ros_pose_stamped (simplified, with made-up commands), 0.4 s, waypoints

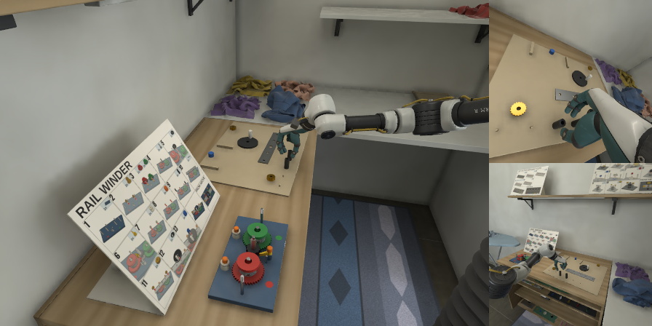R 415 -670 76, 0 1 -100, 50 -87 -1, 29, tips 15 25 125, 24 69 126, 6 69 125, -10 40 66, -21 39 60. Base. Camera 771 230 642, -18 -82 -54, -98 21 0
pose: {position: {x: 0.4148, y: -0.6703, z: 0.0756}, orientation: {x: -0.966, y: -0.258, z: -0.001, w: 0.005}}
gripper: {position: 0.0286}
thumb: {thumb_x: 0.0147, thumb_y: 0.0252, thumb_z: 0.1245}
index: {index_x: 0.0241, index_y: 0.0687, index_z: 0.1258}
middle: {middle_x: 0.0061, middle_y: 0.0689, middle_z: 0.1255}
ring: {ring_x: -0.0097, ring_y: 0.0400, ring_z: 0.0662}
little: {little_x: -0.0213, little_y: 0.0387, little_z: 0.0597}
base: {forward: 0.0000, left: 0.0000, turn_left: 0.000}

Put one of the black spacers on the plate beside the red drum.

pose: {position: {x: 0.4151, y: -0.6693, z: 0.0665}, orientation: {x: -0.966, y: -0.259, z: -0.001, w: 0.003}}
gripper: {position: 0.0278}
thumb: {thumb_x: 0.0148, thumb_y: 0.0262, thumb_z: 0.1245}
index: {index_x: 0.0241, index_y: 0.0678, index_z: 0.1258}
middle: {middle_x: 0.0061, middle_y: 0.0689, middle_z: 0.1254}
ring: {ring_x: -0.0098, ring_y: 0.0401, ring_z: 0.0663}
little: {little_x: -0.0211, little_y: 0.0386, little_z: 0.0598}
base: {forward: 0.0001, left: 0.0000, turn_left: 0.000}
